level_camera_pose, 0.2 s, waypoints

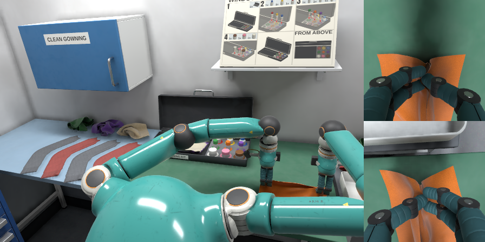R 440 642 741, 1 100 4, -34 4 -94, 0, tips 0 -4 142, 12 6 144, -12 5 144. L 266 642 802, 2 100 2, 33 -3 94, 0, tips 0 5 142, 12 -6 144, -12 -6 145. Base. Camera 698, -3 42 91, 100 8 0
R610660435501600504466504406000t500500500i500500500m500500500 L566660450502600502533497594000t500500500i500500500m500500500 B500500500

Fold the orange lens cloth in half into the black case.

R609655435502600503466504406001t500513493i500489495m500490495 L566655451502600501534498594001t500487493i500511495m500513494
